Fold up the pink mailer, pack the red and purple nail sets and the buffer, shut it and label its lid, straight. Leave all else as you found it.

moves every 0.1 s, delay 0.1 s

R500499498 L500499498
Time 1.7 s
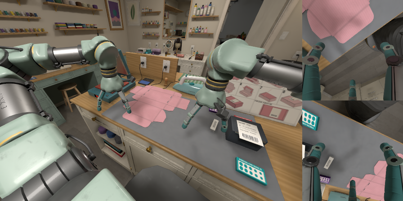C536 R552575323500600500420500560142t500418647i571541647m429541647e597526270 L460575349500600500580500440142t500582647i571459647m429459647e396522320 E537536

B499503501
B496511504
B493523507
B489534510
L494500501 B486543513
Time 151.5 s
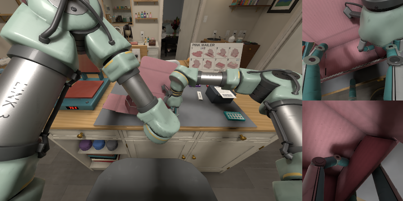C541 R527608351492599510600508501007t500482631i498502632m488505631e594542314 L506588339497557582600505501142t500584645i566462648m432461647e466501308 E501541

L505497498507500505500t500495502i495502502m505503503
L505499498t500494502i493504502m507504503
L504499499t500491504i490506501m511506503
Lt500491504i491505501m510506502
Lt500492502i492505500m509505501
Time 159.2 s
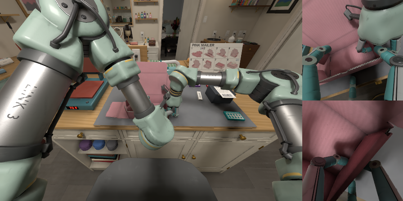C541 R527608351492599510600508501008t500480633i498502632m488505631e594542315 L506589339503553585600498498115t500565647i558467647m442467647e467502309 E501541

R505500499 L494477499t500506500
R511500498 L492477499t500518500
R516500498500500500500 L490481499t500518499
R520500498 L487484499t500511499
R522500499 L485488499
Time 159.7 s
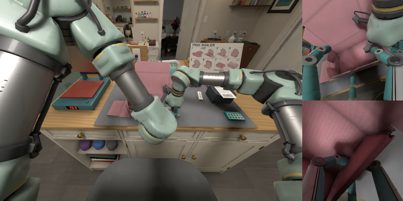C541 R530608351492599510600508501007t500481633i498502632m488505631e597542313 L503582338498554584600505499113t500562648i558467647m442467647e463496304 E501541

R523500499 L483490499
R521500499 L484493500
R517500499 L486495500
R511500499 L490496500
R507500499
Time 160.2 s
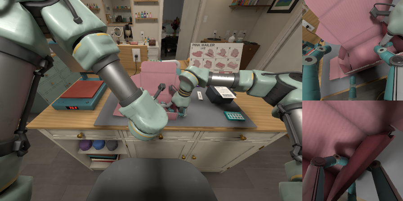C541 R538608350492599510600508501007t500481633i498502632m488505631e603542310 L497579339498554584600505499116t500566647i558467647m442467647e456493303 E501541

L497498499
hold
hold
hold
hold
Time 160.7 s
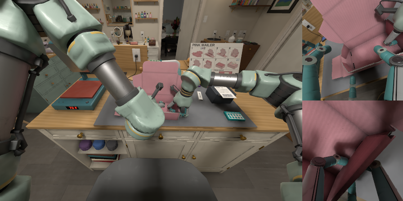C541 R539608350492599510600508501007t500480633i498502632m488505631e604542309 L496578339498554584600505499116t500566647i558467647m442467647e455492303 E501541

L500499499
hold
L501499499
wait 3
Lm500499500
L499499499t500503500i502498500m498498500
Lt500508501i506496501m494496501
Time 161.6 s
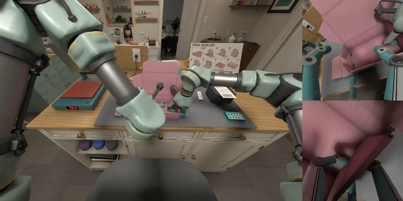C541 R539608350492599510600508501007t500480633i498502632m488505631e604542309 L496578339498554584600505499117t500566647i558467647m442467647e455492303 E501541

Lt500511500i511494500m489494500
Lt500511500i511494500m489494500
Lt500508499m493496499
hold
Rm509497494
